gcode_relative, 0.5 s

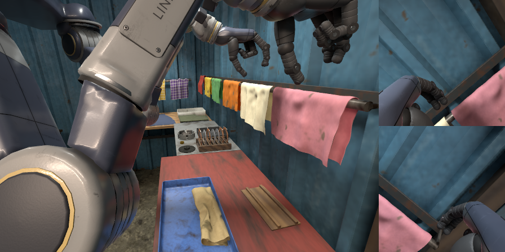R 598 -186 1290, 43 6 -90, 89 12 43, 54, tips 15 12 125, 23 81 126, 7 80 126, -10 40 66, -21 39 60. L 597 42 1293, 41 -7 -91, -90 14 -42, 46, tips 15 -16 124, 24 -78 125, 6 -78 125, -10 -40 66, -22 -39 60. Base. Camera 357 -478 1290, 9 95 -29, 99 -11 -5

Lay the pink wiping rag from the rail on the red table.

T1 G91 G1 X51.2 Y4.4 Z-17.4 A-0.4 B0.4 C0.2 S42.1
T1 M100 (thumb) 0.1 2.1 -0.2
T1 M100 (index) 0.0 -1.8 0.0
T1 M100 (middle) -0.7 -1.4 0.0
T1 M100 (ring) 1.1 0.0 -0.4
T1 M100 (little) -0.4 -1.0 0.0
T2 G91 G1 X51.7 Y-12.8 Z-19.0 A0.2 B-0.2 C0.8 S46.0
